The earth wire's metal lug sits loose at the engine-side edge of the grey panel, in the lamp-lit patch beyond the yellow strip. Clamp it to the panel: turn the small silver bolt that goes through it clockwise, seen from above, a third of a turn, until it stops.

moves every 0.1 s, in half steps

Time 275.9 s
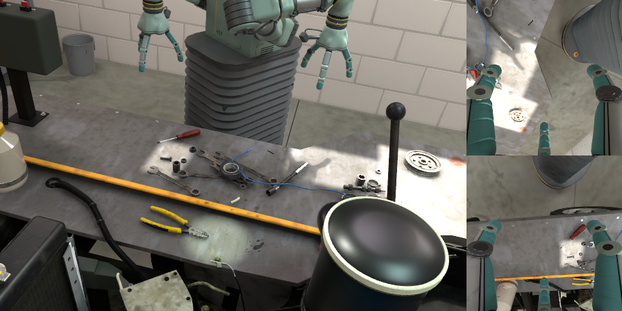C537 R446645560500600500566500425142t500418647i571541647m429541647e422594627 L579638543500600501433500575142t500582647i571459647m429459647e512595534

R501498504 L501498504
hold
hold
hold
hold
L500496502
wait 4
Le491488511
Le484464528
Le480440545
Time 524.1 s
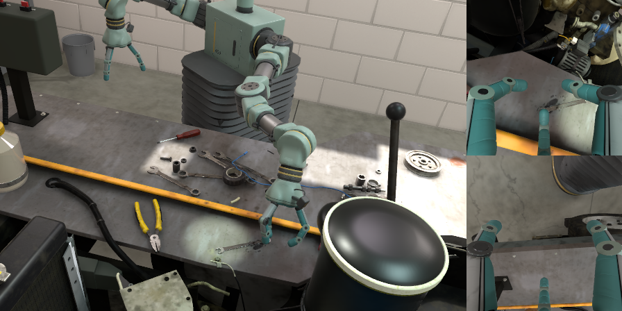C537 R409672591500600500566500425142t500418647i571541647m429541647e397618661 L541695423487583446432452444057t500537639i531482638m468482639e525653521

L483496506505500507500t500488491i490506492m510506491
L479500507507502509500i490505497m510506497
L477502507508502511500i491505499m509505499
L475504507510502513500t500498500i495502500m505503500
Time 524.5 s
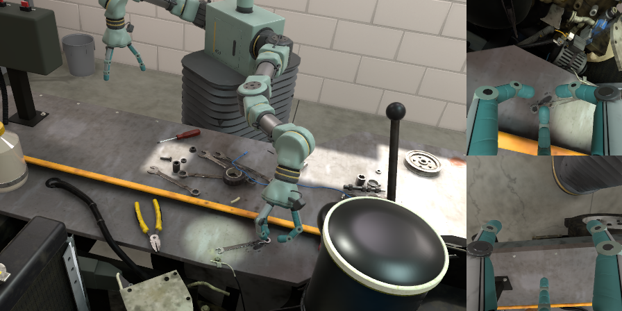C537 R409672591500600500566500425142t500418647i571541647m429541647e397618661 L537695423482584449435451442034t500527633i520488633m479488633e526652520

L473506508510502515500t500496500i495503500m505503500
L471508508512502515500t500495500
L471508508512502515500t500494500m503502500
L471510510510502515500
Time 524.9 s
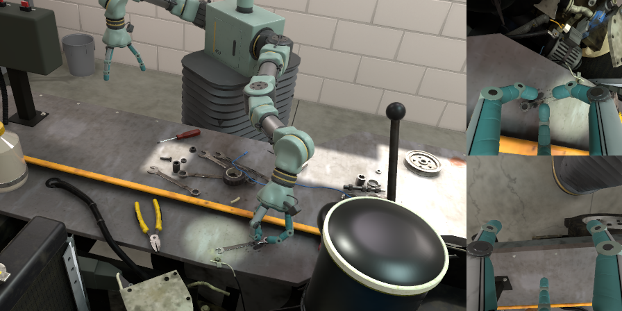C537 R409672591500600500566500425142t500418647i571541647m429541647e397618661 L532697424475586455438450439025t500522633i517490633m483490633e530651519

L473510510510502515500t500500499i498501499m502501499
L475510509510502513500t500498498i495503497m505503497
L479508509508502511500t500500499i499501499m501501499
L481508509507500509500t500497499i497502498m503502498
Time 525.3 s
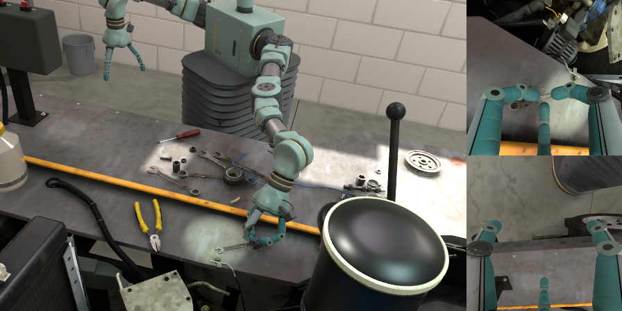C537 R409672591500600500566500425142t500418647i571541647m429541647e397618661 L528700425468586460441449437019t500520631i514492631m486492631e535651518

L485508508505500507500t500499501i503498501m497498501
L487508508
L491508507i503498502
Lm499499501
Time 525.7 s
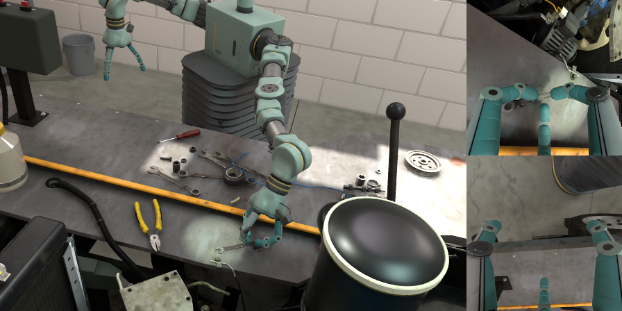C537 R409672591500600500566500425142t500418647i571541647m429541647e397619661 L526702425466586462442449436022t500519632i516490632m484491632e538652518

L497502506
hold
hold
hold
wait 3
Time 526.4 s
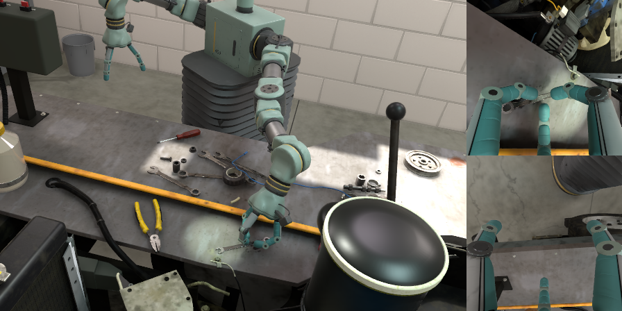C537 R409672591500600500566500425142t500418647i571541647m429541647e397618661 L525702425466586462442449436023t500519632i517490633m484490632e538652518

L499494510
hold
hold
L501496508
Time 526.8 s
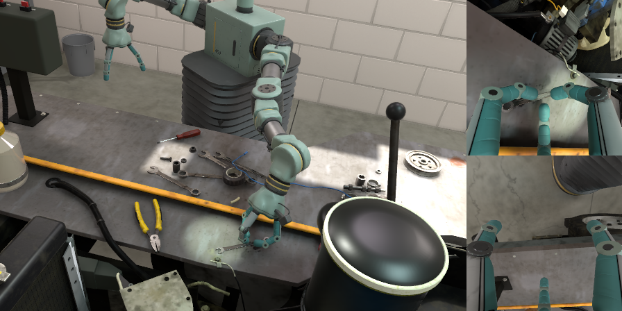C537 R409672591500600500566500425142t500418647i571541647m429541647e397618661 L525702425466586462442449436023t500519632i517490633m484490632e536652518

hold
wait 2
L499502508502498500500
L499508508
L501514508502498498500
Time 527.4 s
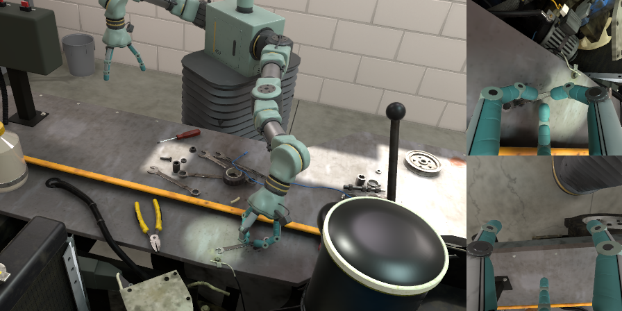C537 R409672591500600500566500425142t500418647i571541647m429541647e397618661 L525703426466586462443449436023t500519632i517490633m484490632e536653518

L501514506
L501512506
L501508506
hold
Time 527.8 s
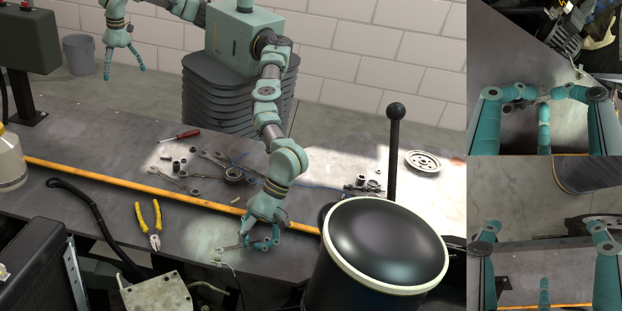C537 R409672591500600500566500425142t500418647i571541647m429541647e397618661 L525705426467587463443450435022t500519632i517490632m484490632e536654518

L501500506
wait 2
Lt500495500i496502500m504502500
hold
Lt500495500i496502500
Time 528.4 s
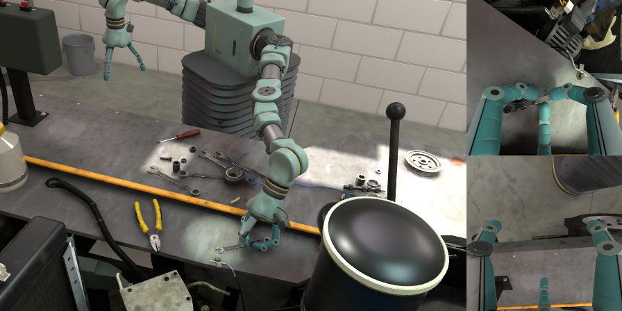C537 R409672591500600500566500425142t500418647i571541647m429541647e397619661 L525706426467587463443450435016t500516632i514492632m486492632e536654518

Lt500496500i496502500m504502500
Lt500496500i496502500
Lt500496500i496502500m500499500
Lt500496500i498500500
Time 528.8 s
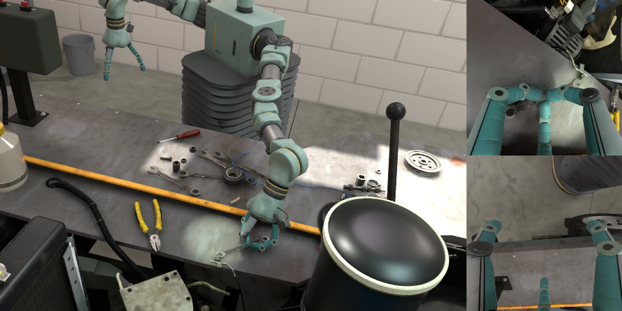C537 R409672591500600500566500425142t500418647i571541647m429541647e397619661 L525706426467587463443450435009t500511632i512495633m488494633e536654518

Lt500496500i500499500
Lt500496500
Lt500496501
Lt500500499i496501498m502500499
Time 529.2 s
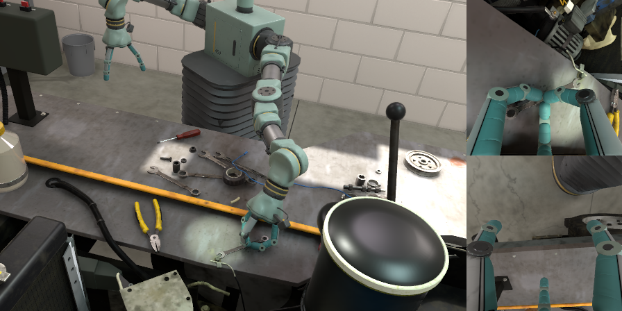C537 R409672591500600500566500425142t500418647i571541647m429541647e397619661 L525706426467587463443450435007t500507632i511495633m487493632e536654518

Lt500498497i493503496m506503497
Lt500496496i490505494m509505495
Lt500495497i490505494
hold
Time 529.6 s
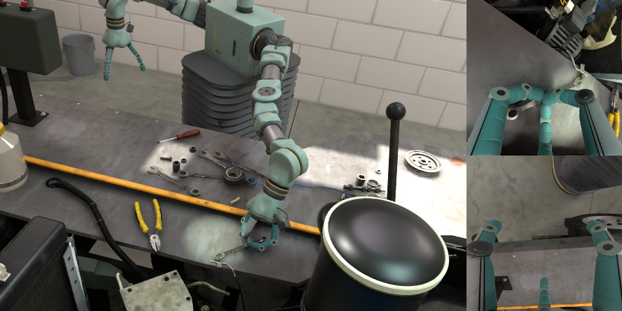C537 R409672591500600500566500425142t500418647i571541647m429541647e397618661 L525706426467587463443450435003t500504630i511497632m487495632e536654518

Lt500501501i495500498m505500498
Li495499499m504499499
hold
Li495500498
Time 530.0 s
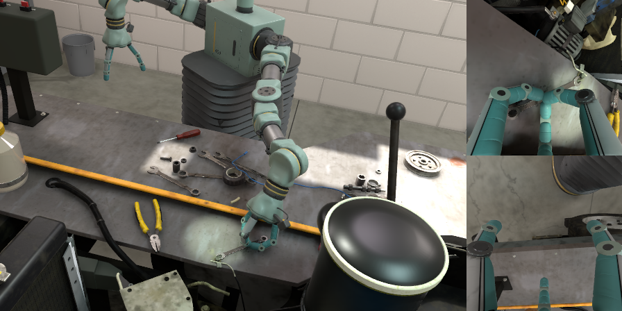C537 R409672591500600500566500425142t500418647i571541647m429541647e397618661 L525706426467587463443450435004t500505631i511496633m487495633e536654518

Lt500498498i493502495m507501496
Lt500496497i490504493m509503494
hold
Lt500499499i493501496m507501496
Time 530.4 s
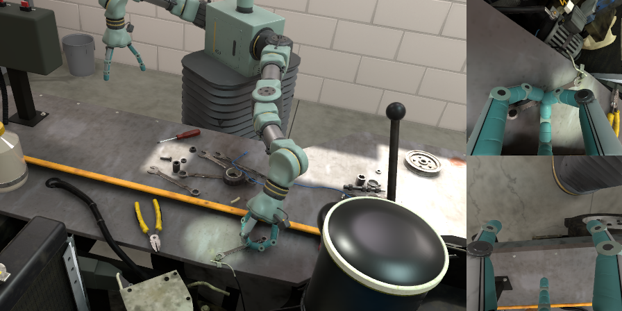C537 R409672591500600500566500425142t500418647i571541647m429541647e397619661 L525706426467587463443450435003t500504630i511497633m487495632e536654518

Lt500501501i495499498m504499498
L501492508
L503488508
L507484507494504497500i494501497m505501498
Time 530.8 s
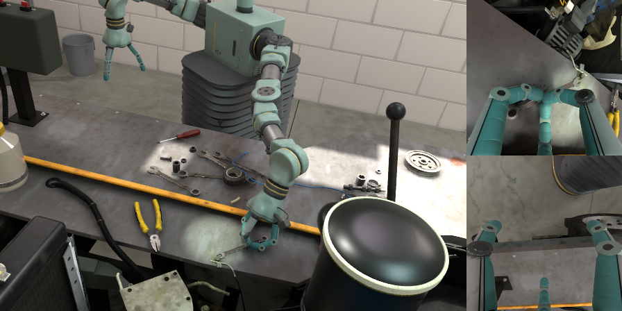C537 R409672591500600500566500425142t500418647i571541647m429541647e397618661 L526706426467587462443450435004t500505631i511496633m488494633e536654518

L509482505489508493500t500497498i491503495m508503495
L512484498482516488500t500496497i490504493m509504494
L515486490478522485500t500500499i494501497m505502497
L516490484476528483500t500501501i496499498m503501498
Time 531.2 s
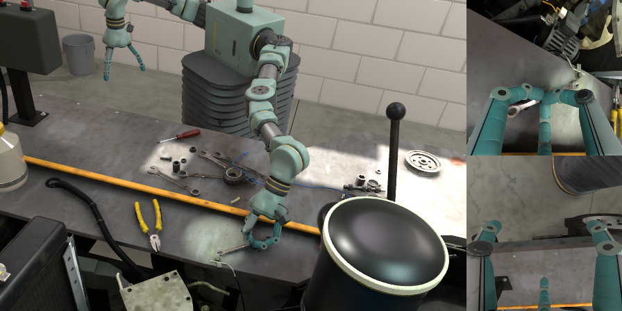C537 R409672591500600500566500425142t500418647i571541647m429541647e397618661 L527704425469585458435448444003t500504631i510498633m488494633e531654519

L513492480476530483500
L510494483478528487500
L506494485483522490500
hold
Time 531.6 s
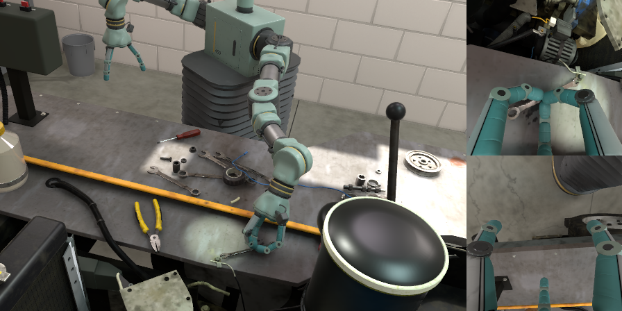C537 R409672591500600500566500425142t500418647i571541647m429541647e397618661 L529703421468582452424448462004t500505632i511497633m488494633e534655519

L502494500494506497500
hold
hold
L501496504
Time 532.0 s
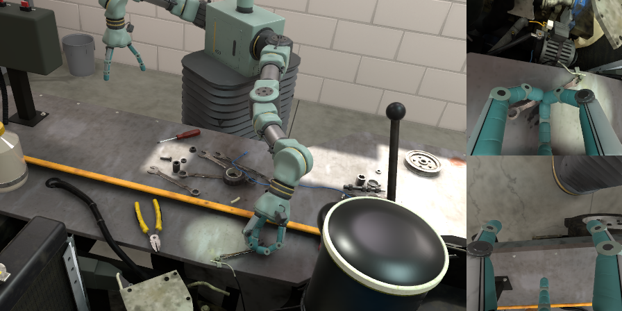C537 R409672591500600500566500425142t500418647i571541647m429541647e397618661 L529703420468581451422448465004t500505632i511496633m488494633e534655519

hold
hold
hold
L497494506503498504500
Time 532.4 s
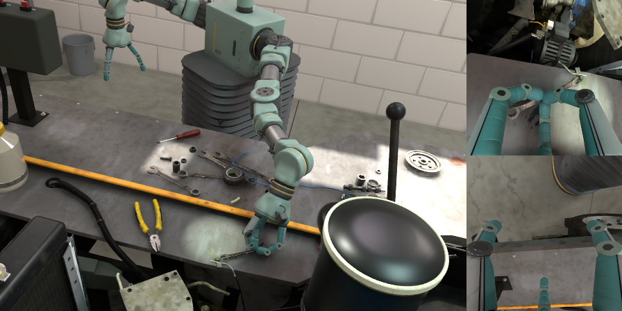C537 R409672591500600500566500425142t500418647i571541647m429541647e397618661 L529703420468581451422448465004t500505632i511496633m488494633e535655518

L493494505503498506500
L488494504503496506500
L486498502501496506500
L486498502
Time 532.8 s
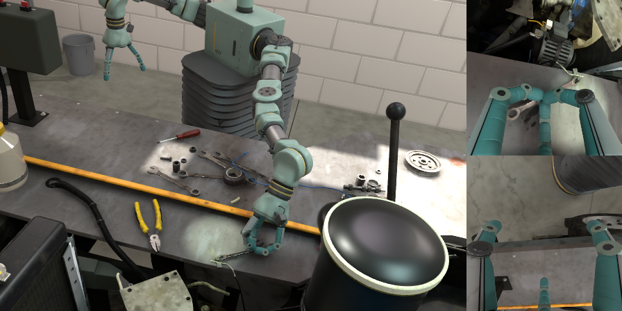C537 R409672591500600500566500425142t500418647i571541647m429541647e397618661 L528703420467581452424447463004t500505632i511496633m488494633e536654518

L490498503
L490496503t500498498i493502496m506503496
L492496503t500496497i490503493m509505494
hold
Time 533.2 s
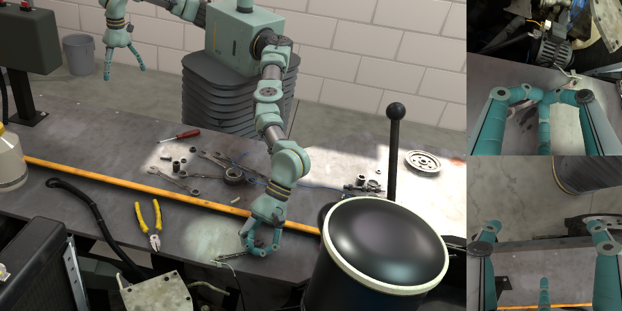C537 R409672591500600500566500425142t500418647i571541647m429541647e397619661 L526703419466581452425446462001t500504631i509497632m490494631e537654518

Lt500500501i495501498m502501499
L501496506i497501499
hold
Li497501498
hold
L501494508t500503501i499499500m499500501
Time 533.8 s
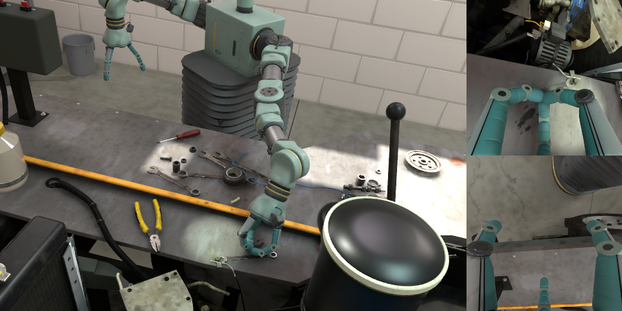C537 R409672591500600500566500425142t500418647i571541647m429541647e397619661 L526703419466581451425446462001t500505632i509496633m491494631e538654518

L501488508t500516509i510493507m489494508
L503484508498498498500t500527513i523485512m477487513
L505480507497498494500t500533511i527484511m475486511
L507480507495498491500m481489507
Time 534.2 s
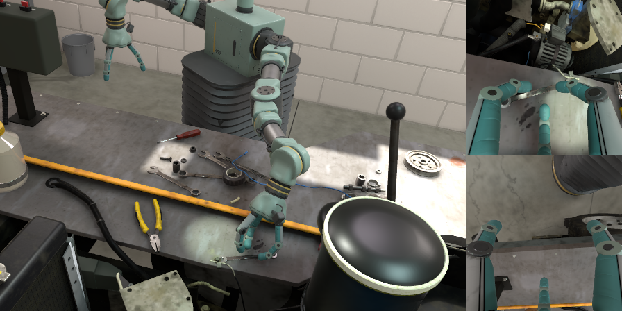C537 R409672591500600500566500425142t500418647i571541647m429541647e397618661 L526701419468581450424447462051t500535644i531482644m473486643e535654518

L509480507494500489500t500513502m485490504
L513482504494500487500t500506501m487491503
L519482504494498485500t500502500m489492502
L520480501494498483500m491492501
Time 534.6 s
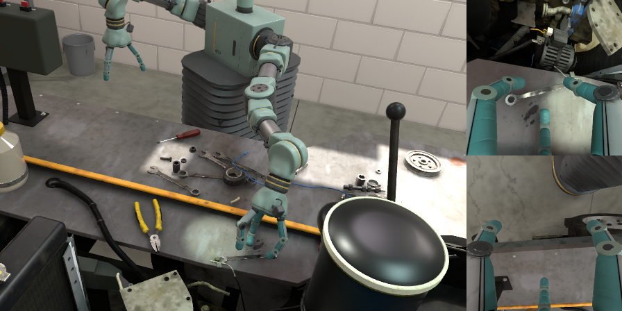C537 R409672591500600500566500425142t500418647i571541647m429541647e397618661 L528699419473581448421450463069t500543646i537479645m463480645e531653519

L522480499492498483500
L522480497492498483500
L524482497492498483500m500498500
L524482497492498483500m504503500
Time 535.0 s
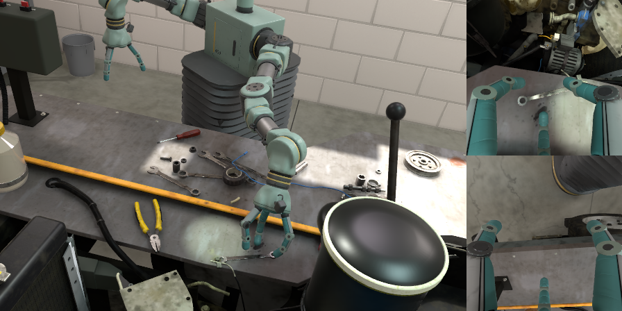C537 R409672591500600500566500425142t500418647i571541647m429541647e397618661 L533696418482581444417457465075t500543646i537479645m457474646e528653520

L524482495492498483500m506504500
L522484495492498483500m505504499
L522486495492498485500
L520488495494498485500
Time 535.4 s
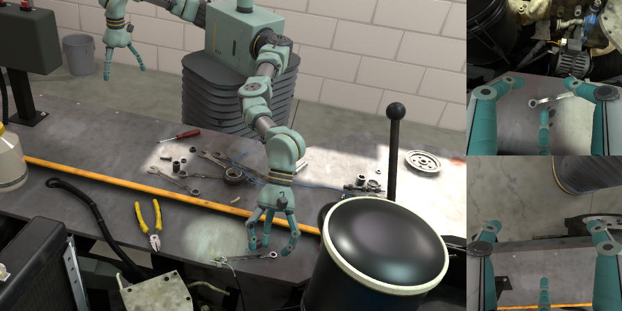C537 R409672591500600500566500425142t500418647i571541647m429541647e397618661 L536694416490580440413464465070t500543646i537478645m463478645e527653520

L519488493494498487500
L517490494494500489500
L517492494495500493500
L513494494497500494500
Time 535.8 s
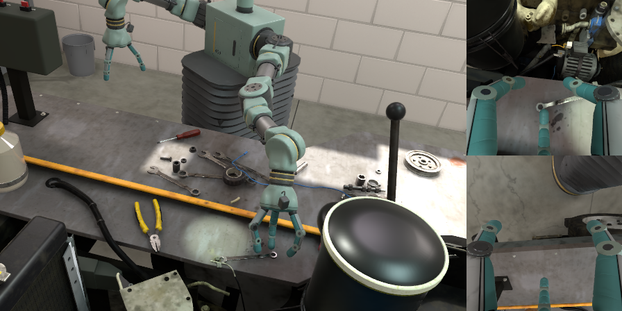C537 R409672591500600500566500425142t500418647i571541647m429541647e397618661 L539693414495578438411468466070t500543646i537478645m463478645e528653520

L511496494
L508498497
hold
hold
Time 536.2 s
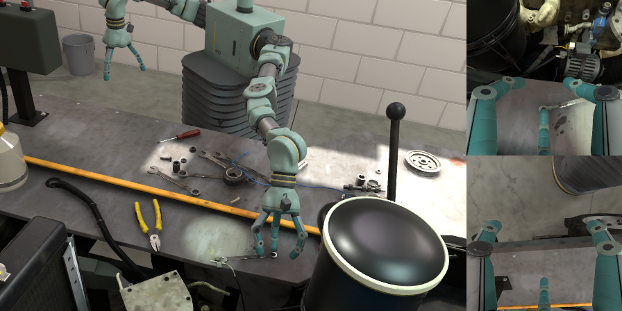C537 R409672591500600500566500425142t500418647i571541647m429541647e397618661 L540693413496578438411469466070t500543646i537478645m463478645e531653519

hold
L502502500
L503508496
L503512496
L502512500
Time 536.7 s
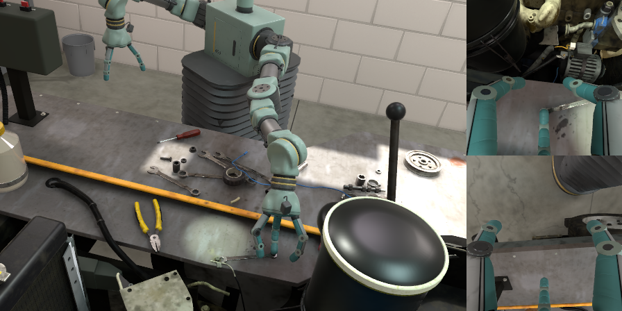C537 R409672591500600500566500425142t500418647i571541647m429541647e397618661 L541695412496578438411469466070t500543646i537479645m463478645e534653519

L501508504
L499504506
L503500510
L508498515502498500500
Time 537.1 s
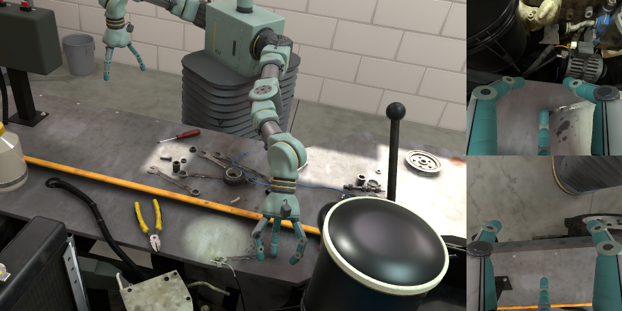C537 R409672591500600500566500425142t500418647i571541647m429541647e397619661 L541696412496578438411469466069t500543646i537479645m463478645e535653518

L511498521506492503500m499500501
L509500525513484506500
L506500531518476512500
L503502538520468513500
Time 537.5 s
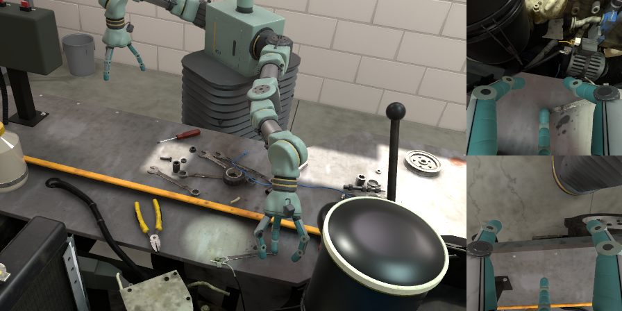C537 R409672591500600500566500425142t500418647i571541647m429541647e397618661 L542697414498581442414469460069t500543646i537479645m464479645e534653519

L500502542520464515500
L496502545520460515500m497499501
L494504547520458515500
L492504547520458515500m496498501
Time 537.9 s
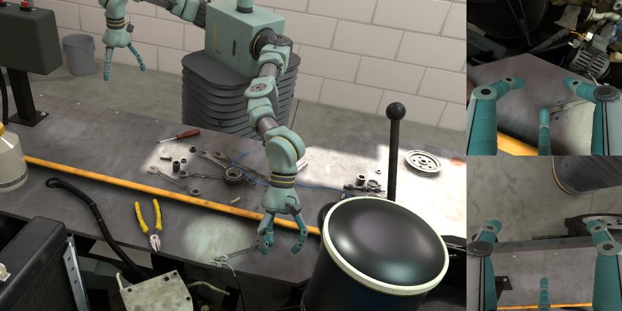C537 R409672591500600500566500425142t500418647i571541647m429541647e397618661 L542698421502588453429468437068t500543646i537479645m464480645e531652519

L490504546518458514500
L490504544516460514500m495497500
L487504540514464512500
L488504534511470511500m495496500
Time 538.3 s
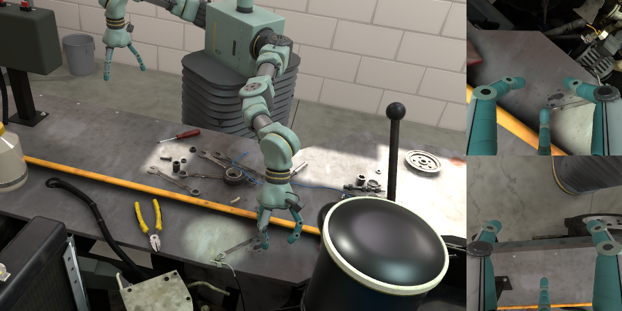C537 R409672591500600500566500425142t500418647i571541647m429541647e397618661 L540699428504592462449470420069t500543646i537479645m463480645e528653520

L493502523509480505500
L496502513m496496501
hold
hold
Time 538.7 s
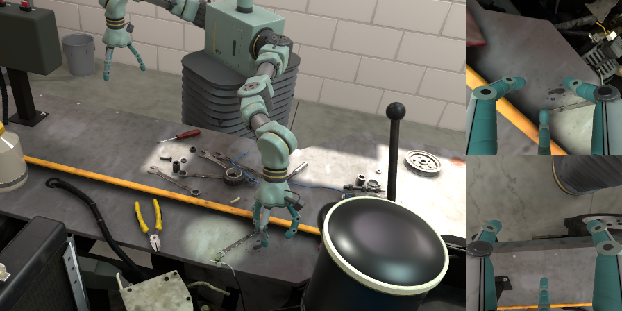C537 R409672591500600500566500425142t500418647i571541647m429541647e397618660 L539699431505594467457472414070t500543646i537479645m463479645e527652520

hold
L500490502
L500482502m496496502
L500482502
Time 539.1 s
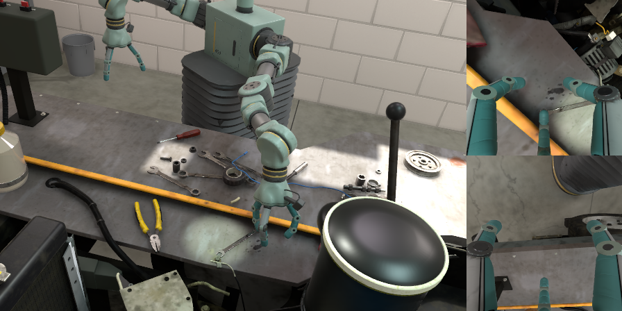C537 R409672591500600500566500425142t500418647i571541647m429541647e397619660 L539698431505594467457472414072t500543646i537479645m460476646e528652520

Lm500500501
Lm503503499
hold
hold
hold
